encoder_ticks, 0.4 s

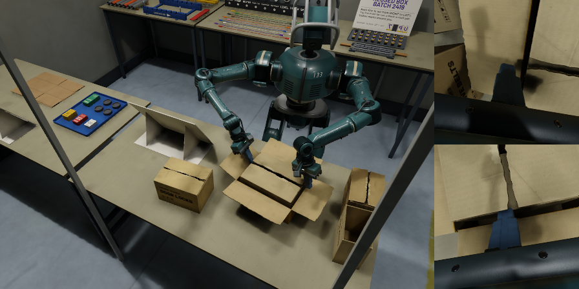R joints 96 54 -108 104 -73 48 -31, 485 -156 134, 16 50 -85, 95 -30 0, 0. L joints 99 13 -110 69 -88 86 28, 565 117 147, 9 27 -96, -44 -85 -28, 0. Torso joints 332. Base. Camera 1441 54 1170, -67 -27 -69, -33 94 -4
3145,2660,814,3230,1213,2594,1698,0,3179,2197,792,2834,1043,3030,2362,0,332,0,0,2048

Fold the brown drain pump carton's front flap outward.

3150,2656,816,3235,1211,2596,1710,0,3125,2287,888,2808,1132,2977,1896,0,332,0,0,2048
